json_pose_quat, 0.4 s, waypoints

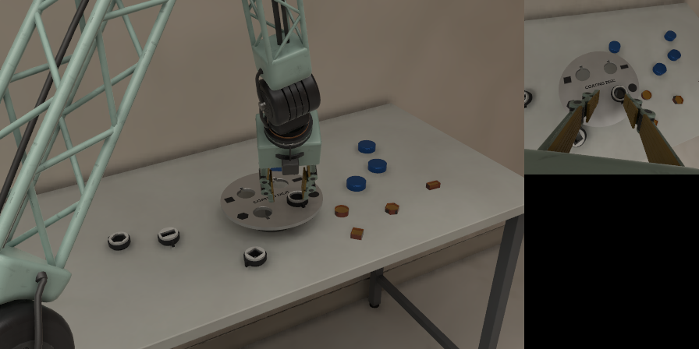R 777 -202 112, 48 7 -87, 19 -98 2, 63. Base. Camera -280 -337 787, 85 15 -51, 15 -99 -4
{"arm": {"position": [0.777, -0.202, 0.112], "rotation": [0.014, -0.964, -0.093, -0.251], "gripper": 0.063}, "base": [0.000, 0.000, 0.000]}

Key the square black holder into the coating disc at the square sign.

{"arm": {"position": [0.669, -0.151, 0.087], "rotation": [0.020, -0.970, -0.149, -0.189]}}
